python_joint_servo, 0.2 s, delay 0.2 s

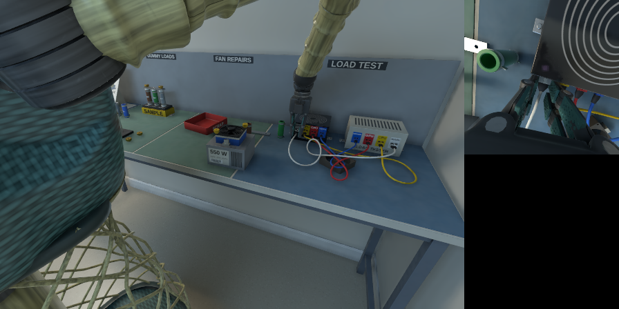R joints 111 22 30 83 127 47 20, 847 -221 910, -1 0 -100, 24 -97 0, 21. Torso joints 759. Base. Camera -29 -564 1318, 67 54 -50, 62 -78 -2
arm.servo_j([1.944, 0.390, 0.525, 1.445, 2.211, 0.824, 0.353])
arm.gripper.move(0.021)
torso.move(0.759)
base.move(0.000, 0.000, 0.000)

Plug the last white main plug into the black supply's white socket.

arm.servo_j([1.930, 0.384, 0.537, 1.416, 2.214, 0.831, 0.341])
arm.gripper.move(0.012)
